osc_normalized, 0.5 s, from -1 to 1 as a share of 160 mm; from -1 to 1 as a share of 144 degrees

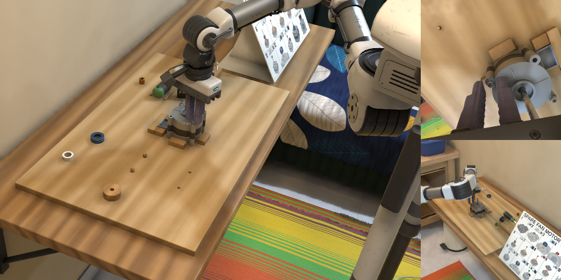R 635 91 105, 0 0 -100, 100 -3 0, 16. Base. Camera -33 1008 898, 44 -66 -60, -79 -61 9

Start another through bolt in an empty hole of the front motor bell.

[0.017, -0.028, 0.433, 0.000, -0.001, 0.020, 0.59, 0.000, 0.000, 0.000]
